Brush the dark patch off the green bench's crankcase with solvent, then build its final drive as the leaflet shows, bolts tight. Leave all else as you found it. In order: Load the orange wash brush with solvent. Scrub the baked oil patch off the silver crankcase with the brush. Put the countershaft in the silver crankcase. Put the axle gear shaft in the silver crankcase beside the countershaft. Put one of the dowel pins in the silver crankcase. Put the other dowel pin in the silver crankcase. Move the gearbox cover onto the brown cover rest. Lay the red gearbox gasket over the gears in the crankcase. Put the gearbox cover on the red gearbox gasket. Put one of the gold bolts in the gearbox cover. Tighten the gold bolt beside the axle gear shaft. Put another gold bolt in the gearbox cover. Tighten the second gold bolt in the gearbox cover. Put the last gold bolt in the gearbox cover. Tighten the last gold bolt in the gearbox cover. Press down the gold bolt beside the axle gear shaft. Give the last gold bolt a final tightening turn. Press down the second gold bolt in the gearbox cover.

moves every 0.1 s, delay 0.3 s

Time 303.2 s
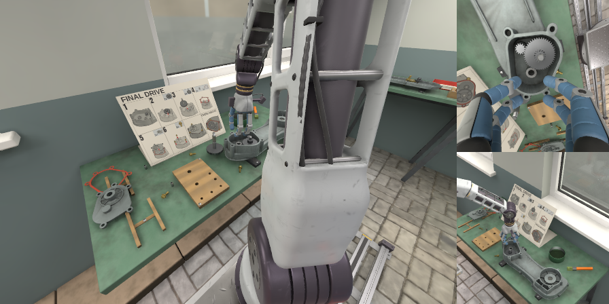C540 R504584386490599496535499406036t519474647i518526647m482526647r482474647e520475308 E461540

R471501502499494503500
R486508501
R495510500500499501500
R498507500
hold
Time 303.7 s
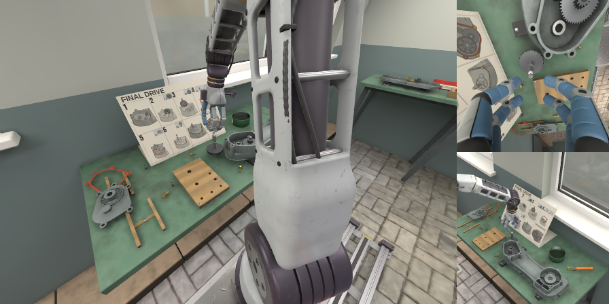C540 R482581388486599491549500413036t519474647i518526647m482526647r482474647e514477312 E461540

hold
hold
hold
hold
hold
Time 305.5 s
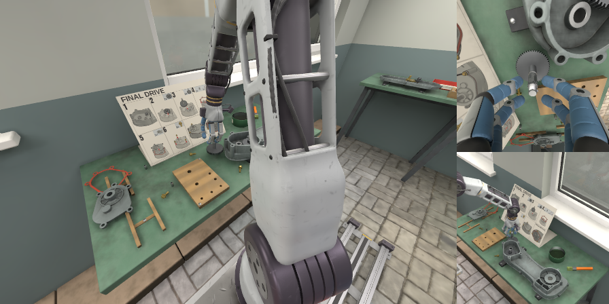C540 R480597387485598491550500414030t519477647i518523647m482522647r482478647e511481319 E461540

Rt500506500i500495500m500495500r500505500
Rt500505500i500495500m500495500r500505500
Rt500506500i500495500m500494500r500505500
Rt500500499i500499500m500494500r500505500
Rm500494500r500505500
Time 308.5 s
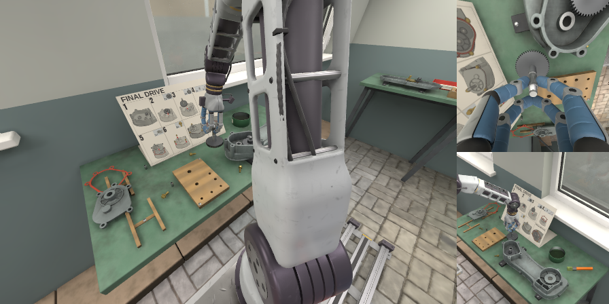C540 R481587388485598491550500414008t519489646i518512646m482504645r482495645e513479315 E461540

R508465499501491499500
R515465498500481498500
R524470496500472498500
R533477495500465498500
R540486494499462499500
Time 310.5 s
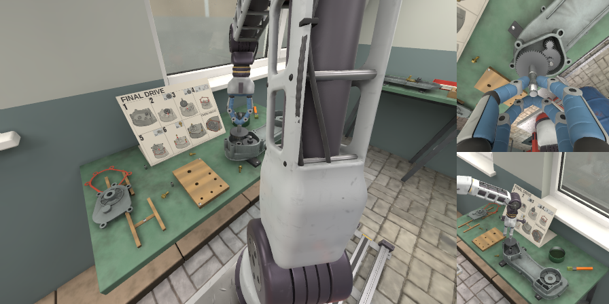C540 R510573383500598482600498492008t519489646i518512646m482504645r482495645e521475308 E461540

R499507498500500499500
R500509499
R500507500
R500505500
R500503499
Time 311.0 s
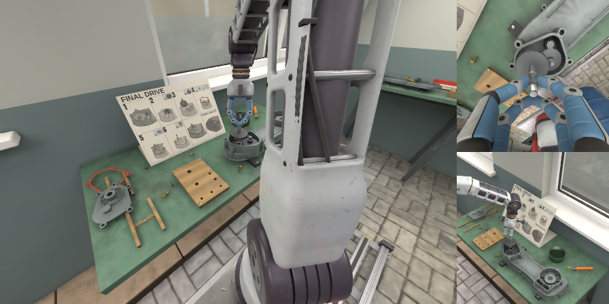C540 R510575382501598481600498492008t519489646i518512646m482504645r482495645e520476309 E461540

hold
R500499500501500500500
hold
hold
hold
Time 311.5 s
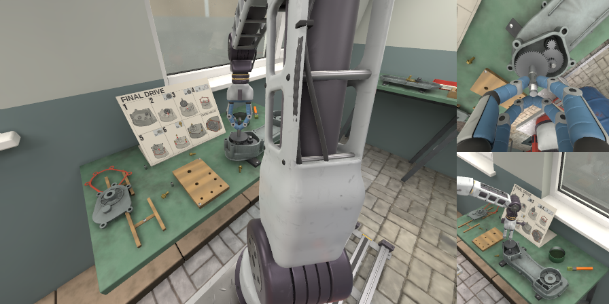C540 R510578382501598481600498492008t519489646i518512646m482504645r482495645e520476310 E461540

hold
hold
R500499500
R500501500
R500503500
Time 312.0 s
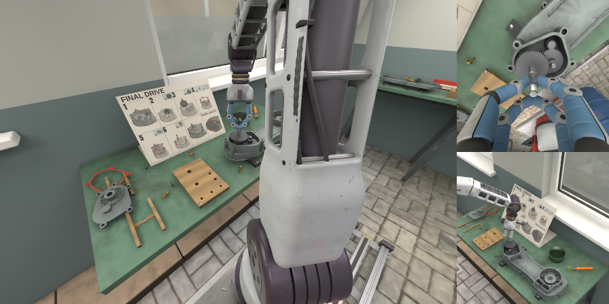C540 R510578382501598482600498492008t519489646i518512646m482504645r482495645e520476310 E461540

R500504500
R500505501
R500508502
R500510501
R500512499
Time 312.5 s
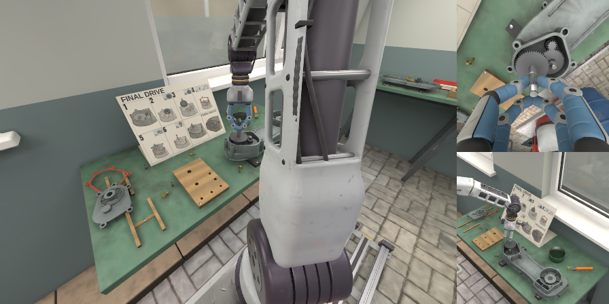C540 R510579382501598482600498492007t519489645i518512646m482504645r482495645e520476310 E461540

Rt499528484i501457469
R500505499t500522486i500465474
Rt500522486
Rt500494504i500503503m500500501r500501501
Rt500496504i500501503
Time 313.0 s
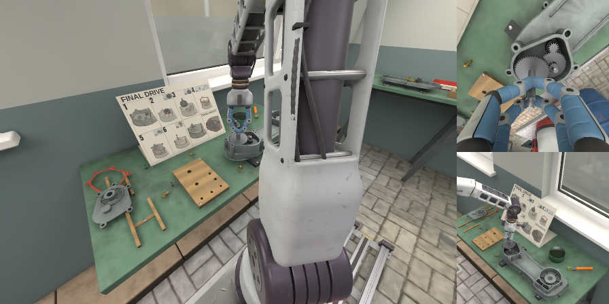C540 R510582383501598482600498492000t519496642i518505643m482504645r482495645e520477312 E461540

hold
Rt500502502i500497501
Rt500504500i500497500
Rt500505498i500492497m500490496r500510496
Rt500518490i500474484m500473484r500528484
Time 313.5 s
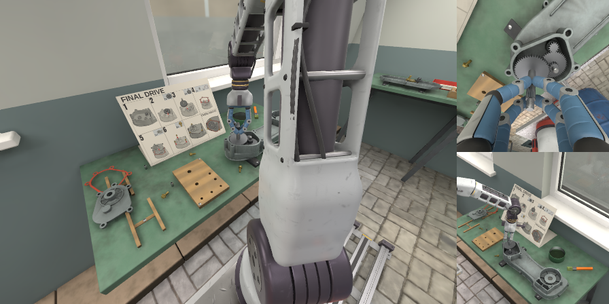C540 R510583383501598482600498492000t519493647i518506647m482506647r482493647e520477312 E461540

Rt500512494i500481490m500480490r500521490
R500500502t500504498i500492497m500491496r500510496
R501500505t500501499i500496498m500495497r500506497
R501500506i500496498m500495497r500506497
R501500505r500505497
R501500504
R501500504i500496498m500495497
R501500504
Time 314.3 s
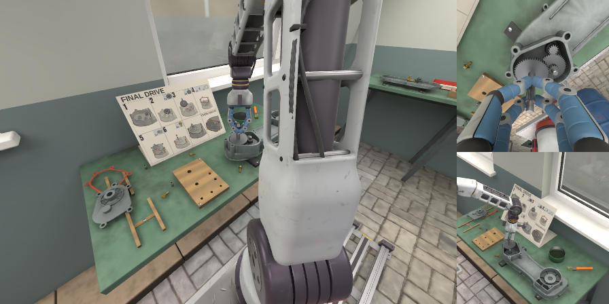C540 R510583384501598482600498492000t519493646i518505646m482506647r482494647e520477313 E461540

R500500504m500495498
R500500503t500502499r500505498
R500500503m500495498
R501500503
hold
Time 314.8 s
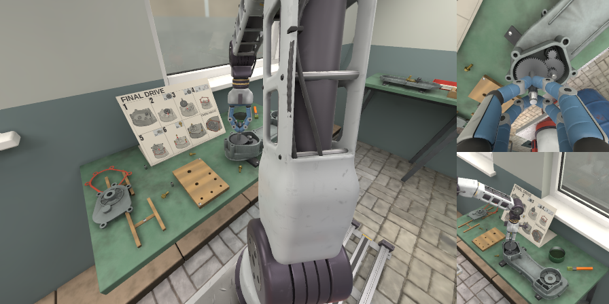C540 R511583387501598482600498492000t519493646i518505646m482506646r482494646e520478315 E461540

Rr500504498
hold
hold
Rm500496498
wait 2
Rt500501499i500498499m500498499r500502499
Rt500496500i500505500m500505500r500495500
Rt500490500i500512500m500512500r500487500
Rt500489500i500514500m500514500r500486500
Ri500511501
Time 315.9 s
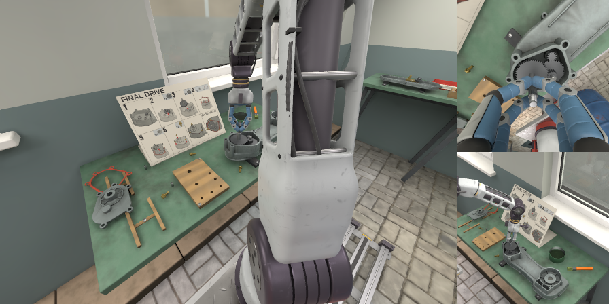C540 R511583388501598482600498492000t519491646i518506646m482507646r482493646e520479316 E461540

Rt500497500m500505500r500495500
Ri500501500m500501500r500499500
Rm500499500
Rr500501500
R500499500t500501500
Rm500499500r500501500
hold
Rm500499500r500501500
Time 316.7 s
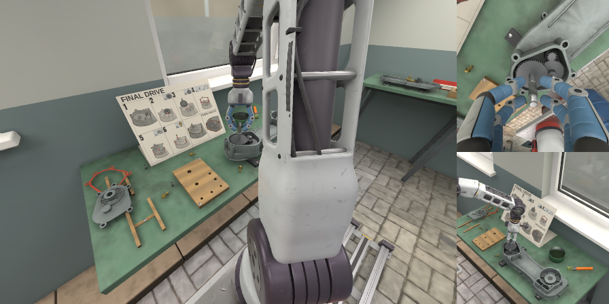C540 R511583388501598482600498492022t519481646i518519646m482520646r482480646e520479316 E461540

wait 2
R500486500
R499472500t500499500
R496465499500501500500m500501500
R490468498500502500500
R472479493500503500500
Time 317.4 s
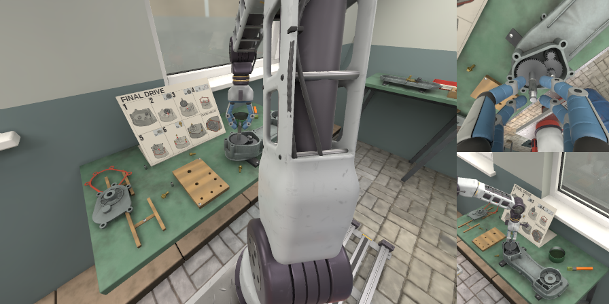C540 R511577390501598482600498492021t519482646i518519646m482518646r482481646e520477316 E461540

R453493489500505500500
R443499486500506500500
R442500486501507501500
R442500486501507501500
R443500486500507501500
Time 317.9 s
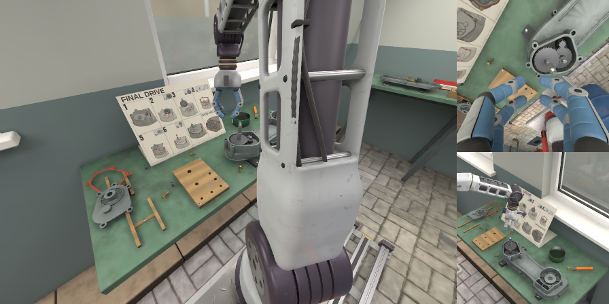C540 R496568384500598483599497486022t519481646i518519646m482519646r482481646e517476309 E461540

R442501486500507501500
R443500486501507501500
R443500486501506501500
R442500486500506501500
R442501486500507501500
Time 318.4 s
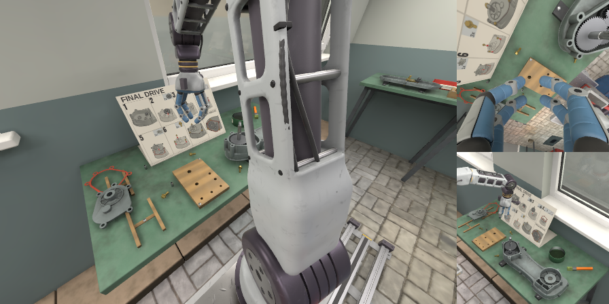C540 R462568376498599484596498472022t519481646i518519646m482519646r482481646e506477307 E461540

R443500486501507501500
R443500486501506501500
R444502486501506501500
R450508488500506501500
R457515489500506501500
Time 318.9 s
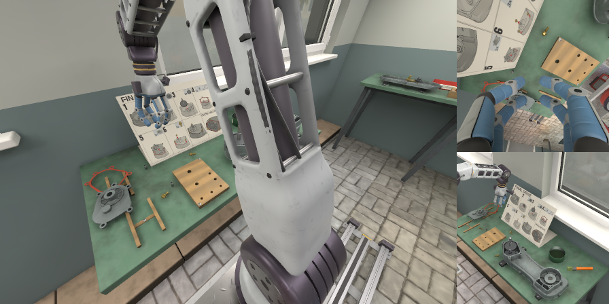C540 R431568369496599486592499461022t519481646i518519646m482519646r482481646e493481309 E461540

R467526492500505501500
R477535494501503501500
R487546498501502501500
R495552499500502501500
R499553500500502500500
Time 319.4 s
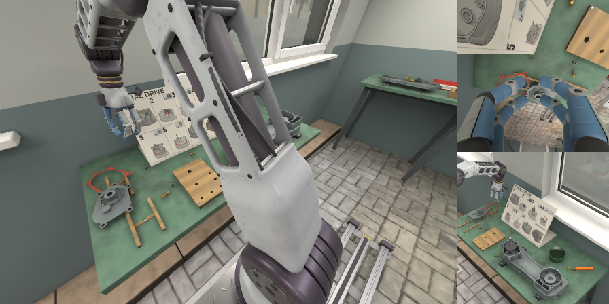C540 R410578364494599487588499453022t519481646i518519646m482519646r482481646e480487312 E461540

R500547500
R500536499500501501500
R501524500
R500513500
R500508500
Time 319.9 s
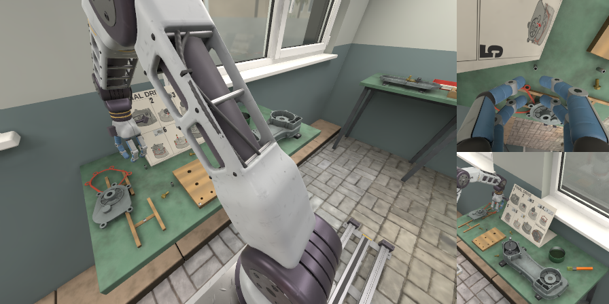C540 R409604363493599487587499450022t519481646i518519646m482519646r482481646e473494317 E461540

hold
hold
R500500500
hold
hold
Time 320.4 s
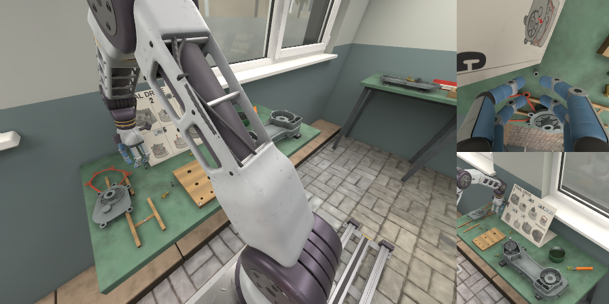C540 R409608363493599488587500450022t519481646i518519646m482519646r482481646e472495318 E461540

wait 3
R502507498i500499500m500499500
R503514496t500504499i500494498m500494498r500506498
R503517497t500501500i500499500m500499500r500500501
R502516498i500498500m500499500r500501500
R501513499t500505499i500492498m500492498r500507498
R500508499t500499500i500500501m500501500r500501500
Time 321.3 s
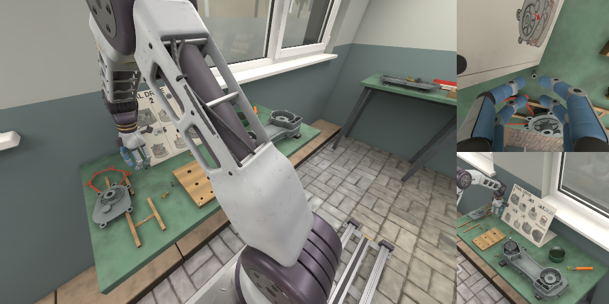C540 R410611362493599488587500450018t519482646i518516646m482517645r482484645e472496319 E461540

R500503500t500505499i500494498m500494498r500507498
Rt500498501i500505502m500504502r500496502
Ri500501501m500502502r500499502
Rt500501501i500498502m500499502r500501502
Rt500504500m500496500r500504500
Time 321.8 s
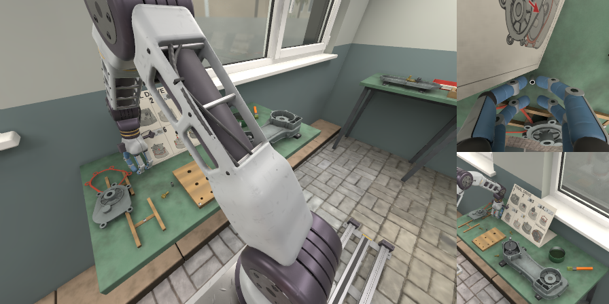C540 R410616362493599488587500450011t519485645i518512645m482513645r482488645e470498320 E461540

Ri500495500m500495500r500506500
Rt500505500i500494500m500495500r500506500
Rt500499500i500498499m500495500r500505500
Rm500495500r500505500
Rm500495500
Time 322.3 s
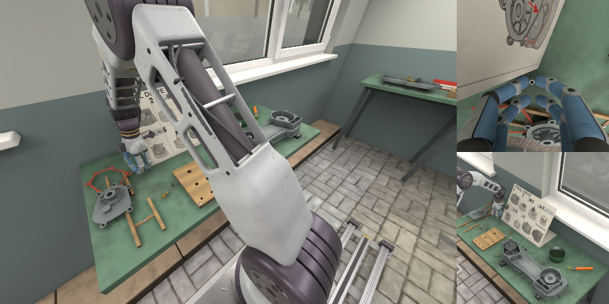C540 R410616362493599488587500450008t519487647i518511647m482511647r482491647e471498320 E461540

Rt500506499i500493498m500496498r500505498
Rt500511496i500486495m500489494r500512493
Rt500515494i500480491m500482490r500519489
Rt500514493i500479489m500482490
Ri500479489r500518490
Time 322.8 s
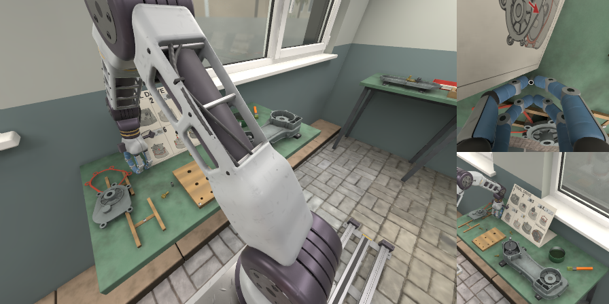C540 R410616362493599488587500450007t519487647i518509647m482507647r482494647e471498320 E461540

Rt500514494
hold
R500495500
R500490500
R500485500
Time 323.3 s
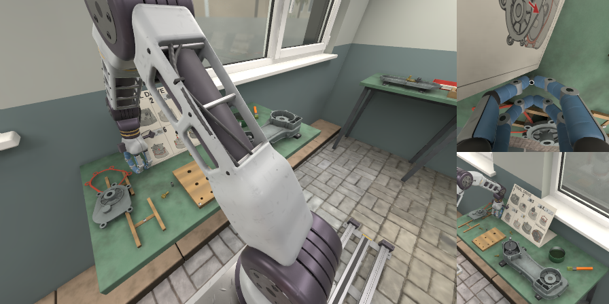C540 R410616362493599488587500450004t519488646i518508647m482506646r482496646e470498320 E461540

R500484500
R500487500
R500493500
hold
hold
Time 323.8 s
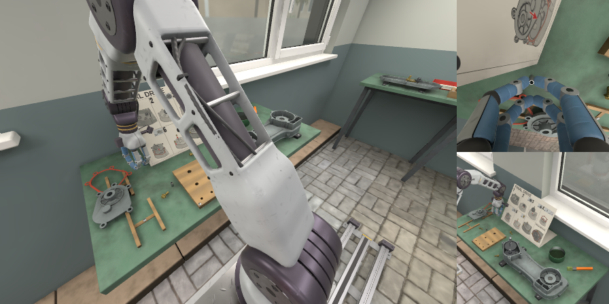C540 R410609362493599488587500450004t519488646i518508647m482506646r482496646e473495318 E461540

R500500500
hold
R500496500
R500475500
R500453500500501500500
R501442500
R502444501500501499500
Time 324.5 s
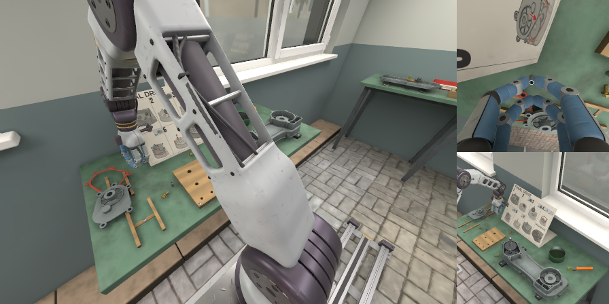C540 R410608362493599488587500450004t519488646i518508647m482506646r482496646e473494317 E461540

R508450503500502499500
R515458505500502500500
R525467508500502500500
R533476511500503500500
R543486514500504500500
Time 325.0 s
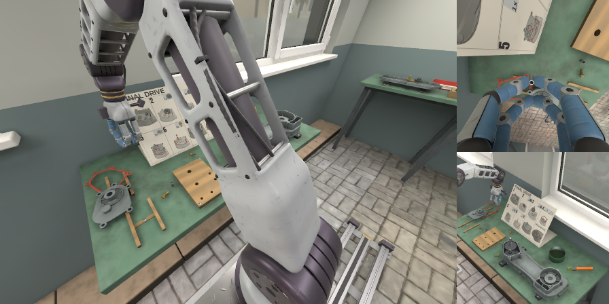C540 R412579363493599488585500448004t519488646i518508647m482506646r482496646e484485310 E461540

R550493516500504500500
R554497518500504499500
R555499519500504499500
R556500519500504499500
R556500518500504499500
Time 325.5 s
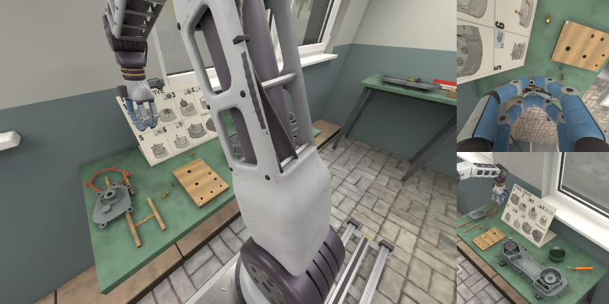C540 R431570369491599489582501443004t519488646i518508647m482506646r482496646e495480307 E461540

R556500518500504499500
R556500518500505500500
R556500518501505500500
R556500518501504499500
R556500519500504499500
